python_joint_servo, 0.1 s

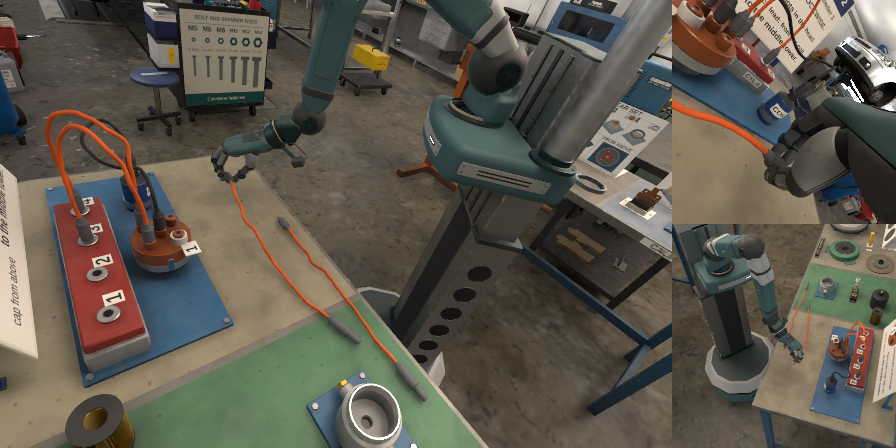R joints -12 53 121 -46 -9, 579 120 919, 29 -4 -96, 91 33 26, 13, tips 15 33 124, 21 61 125, 4 62 125. Torso joints 780. Base. Camera 356 800 1403, -6 -77 -63, -97 -10 21
arm.servo_j([-0.209, 0.922, 2.109, -0.808, -0.164])
arm.gripper.move(0.013)
arm.move_thumb(0.015, 0.033, 0.124)
arm.move_index(0.021, 0.061, 0.125)
arm.move_middle(0.004, 0.062, 0.125)
torso.move(0.780)
base.move(0.000, 0.000, 0.000)

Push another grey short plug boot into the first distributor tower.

arm.servo_j([-0.249, 0.921, 2.117, -0.871, 0.097])
arm.gripper.move(0.000)
arm.move_thumb(0.017, 0.052, 0.117)
arm.move_index(0.020, 0.049, 0.120)
arm.move_middle(0.005, 0.055, 0.122)
